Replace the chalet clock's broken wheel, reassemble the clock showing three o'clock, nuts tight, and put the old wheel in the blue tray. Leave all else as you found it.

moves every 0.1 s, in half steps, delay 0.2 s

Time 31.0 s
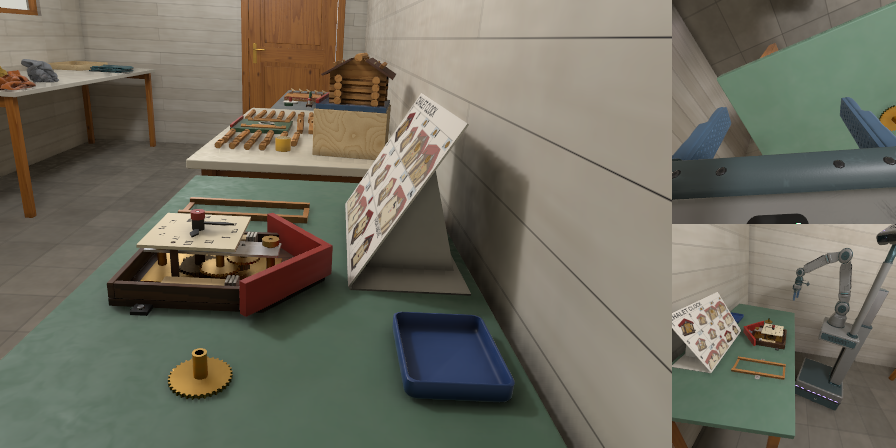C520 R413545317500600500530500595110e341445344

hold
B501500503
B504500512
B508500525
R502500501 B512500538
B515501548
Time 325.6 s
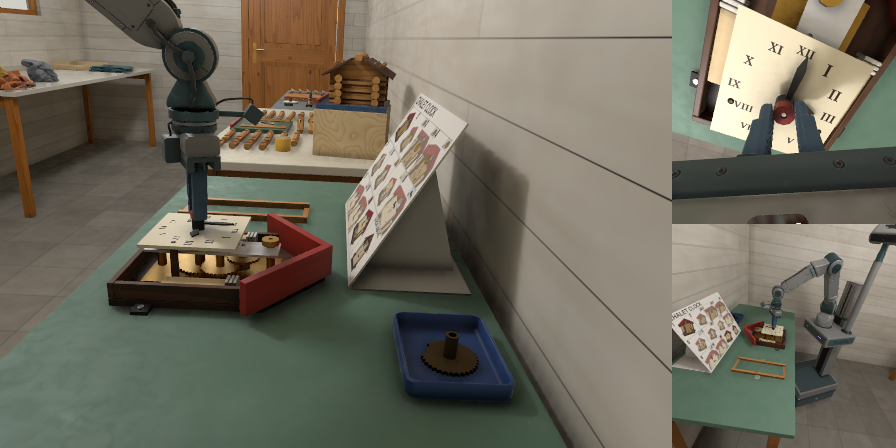C520 R451567430500600500545500411034e379461415

R500498500500474500500
R500500500500430500500
R501500498503398500500
R501498498503386500500
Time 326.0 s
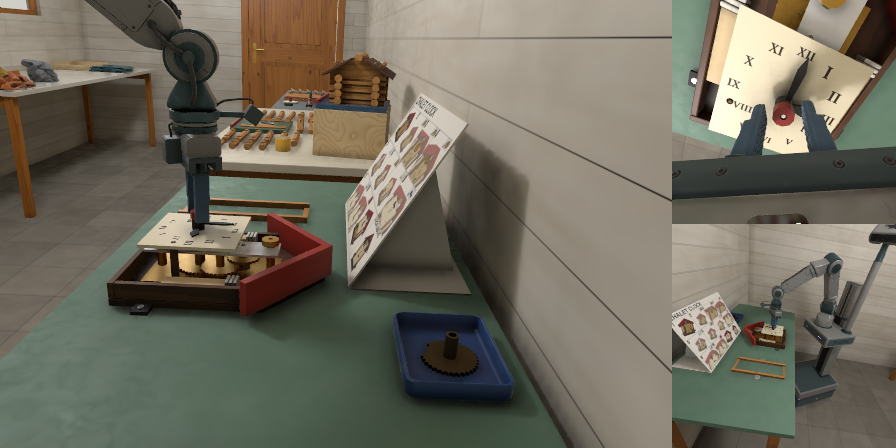C520 R451567430500600500551500414035e379460415

R498498499500386500500
R499500502500386500500
R500500500500386500500
R501500498502386501500
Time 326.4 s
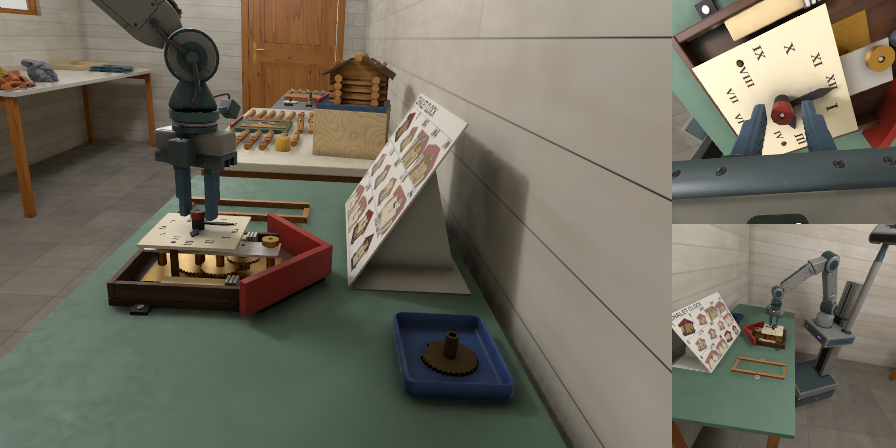C520 R451567430500600500597500478035e383458408

R500500500502386501500
R500498500501386498500
R500498500501386498500
R500500500500386500500
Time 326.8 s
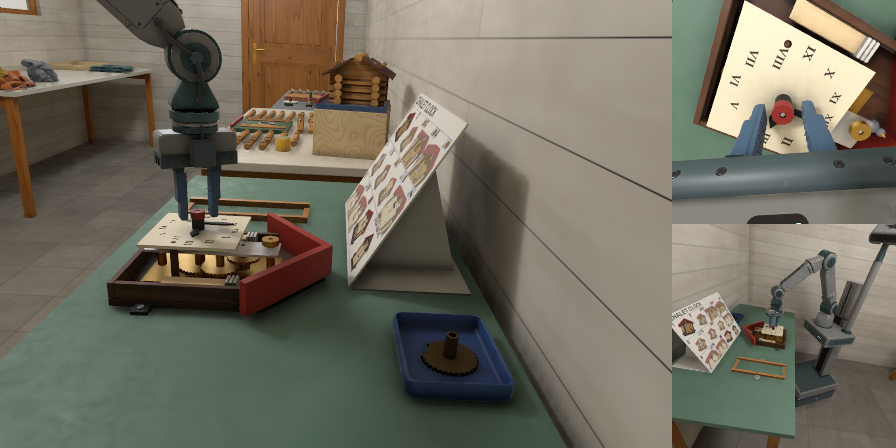C520 R451567430499600500581501559035e386457402

R500502500500386500500
R500500500502386501500
R498498499502388501500
R500500500500388500500
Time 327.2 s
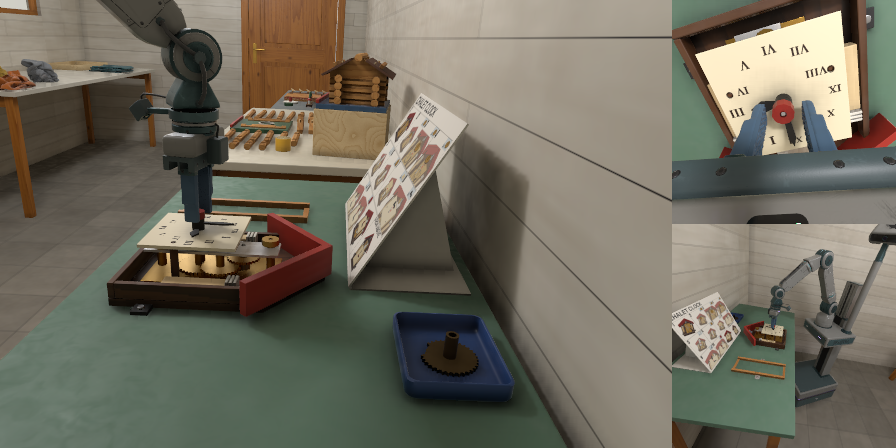C520 R451567430500600500508500600035e389456396

R500500500500386500500
R500500500500386500500
R500500500501386498500
R500500500501386498500
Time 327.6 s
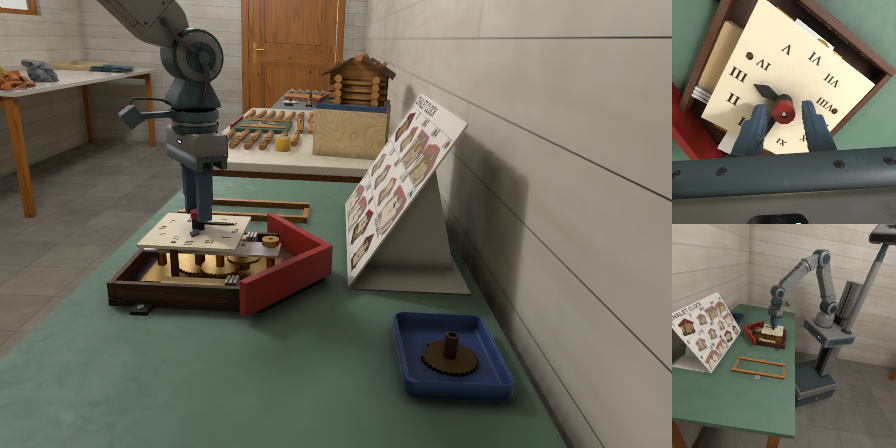C520 R451567430500600500430500572035e393456391

R500500500500386500500
R500500500500386500500
R500500500502412501465
R498498499500458500500
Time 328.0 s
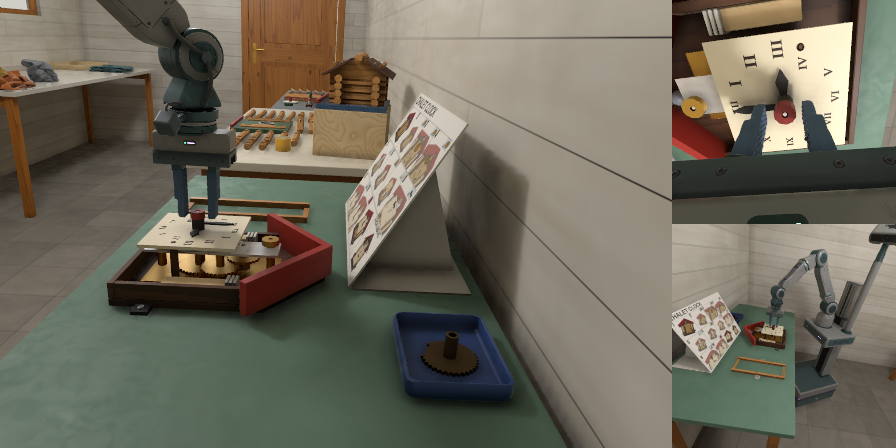C520 R451567430500600500400500494035e396456386

R500498500500488500500
hold
R502500501500528500500
R502500501500574500500
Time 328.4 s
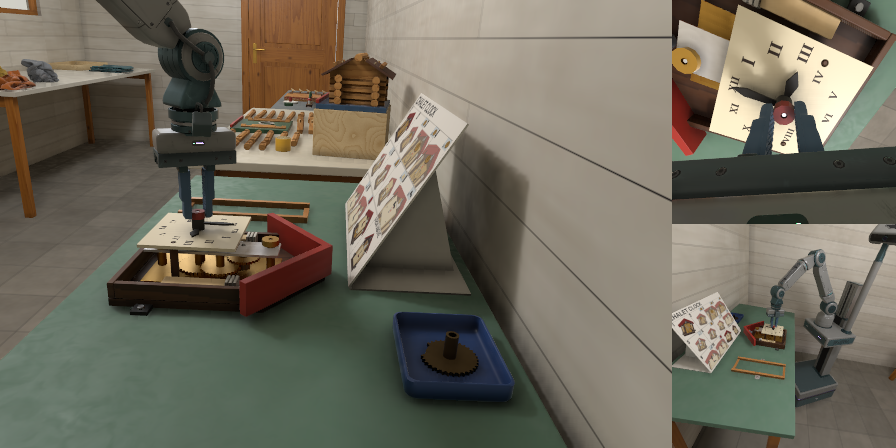C520 R450567430500600500411499455020e398457383

R502500501500606500500
R502500501500618500500
R503500500500620500500
R503500500499620502500
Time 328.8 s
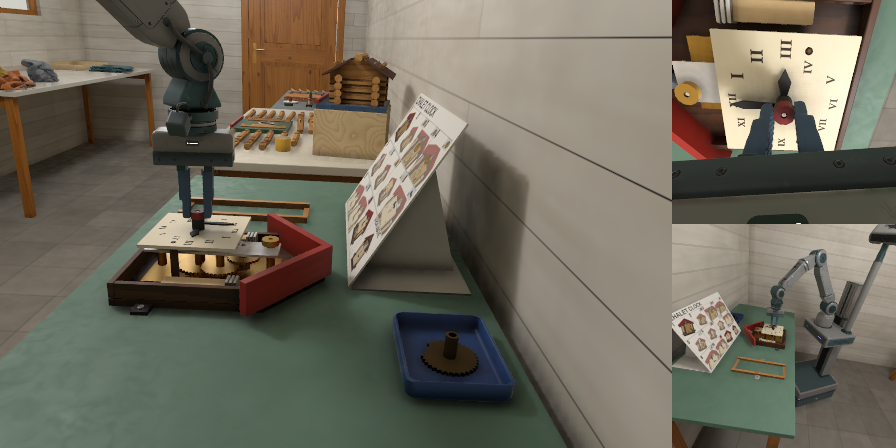C520 R450567430500600500401500488020e396456386

R503500500499620502500
R502500501500618500500
R502500501498618499500
R503500500498618499500
